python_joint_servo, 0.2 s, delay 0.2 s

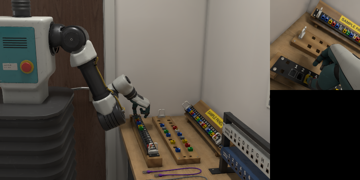R joints -6 24 105 -12 -86 89, 380 -444 73, 17 3 -98, 16 -99 0, 18, tips 13 23 125, 15 69 126, 7 43 74, -10 40 66, -22 39 59. Torso joints 444. Base. Camera -1207 -419 677, 96 0 -28, 1 -100 1
arm.servo_j([-0.096, 0.420, 1.832, -0.214, -1.507, 1.546])
arm.gripper.move(0.018)
arm.move_thumb(0.013, 0.023, 0.125)
arm.move_index(0.015, 0.069, 0.126)
arm.move_middle(0.007, 0.043, 0.074)
arm.move_ring(-0.010, 0.040, 0.066)
arm.move_little(-0.022, 0.039, 0.059)
torso.move(0.444)
base.move(0.000, 0.000, 0.000)

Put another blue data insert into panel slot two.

arm.servo_j([-0.111, 0.604, 1.817, -0.041, -1.546, 1.557])
arm.gripper.move(0.017)
arm.move_thumb(0.015, 0.024, 0.125)
arm.move_index(0.015, 0.068, 0.126)
arm.move_middle(0.006, 0.044, 0.073)
arm.move_little(-0.021, 0.039, 0.059)
